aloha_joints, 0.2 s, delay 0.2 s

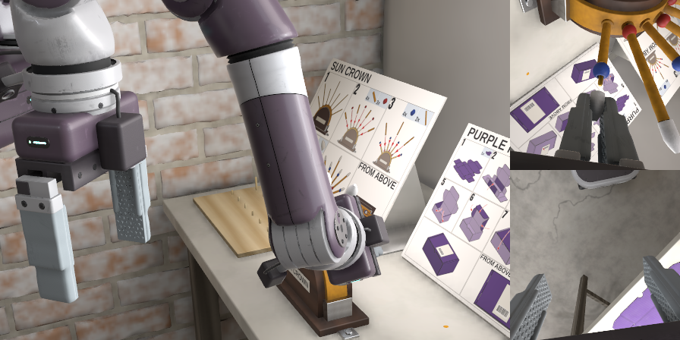R joints -17 20 18 126 0 16 17, 334 -105 1074, 0 0 -100, 0 100 0, 94. L joints -16 71 32 61 110 -67 -81, 459 276 921, 5 89 -46, -40 44 81, 13. Torso joints 873. Base. Camera 653 -516 1317, -37 86 -34, 92 38 -5
[-0.280, 1.242, 0.566, 1.067, 1.914, -1.170, -1.419, 0.14, -0.298, 0.346, 0.319, 2.206, 0.000, 0.271, 0.298, 1.00, 0.873, 0.000, 0.000, 0.000]

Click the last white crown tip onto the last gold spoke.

[-0.277, 1.240, 0.575, 1.074, 1.906, -1.164, -1.405, 0.08, -0.298, 0.345, 0.319, 2.207, 0.000, 0.271, 0.298, 1.00, 0.873, 0.000, 0.000, 0.000]
